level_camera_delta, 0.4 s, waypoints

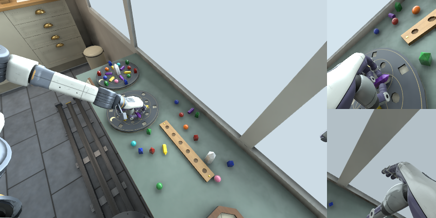R 338 236 155, 0 100 0, 81 0 59, 96, tips 15 -12 123, 21 106 124, 4 106 125, -13 107 122, -28 104 102. L -131 613 429, 2 100 1, -81 2 -59, 6, tips 17 -30 106, 18 -60 108, 7 -44 67, -10 -41 60, -22 -40 55. Camera 632, 0 79 61, 100 1 0

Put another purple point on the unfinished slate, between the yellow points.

R500500500 L501503501501501500497t500499499i500503499m500500500r500500500l500500501
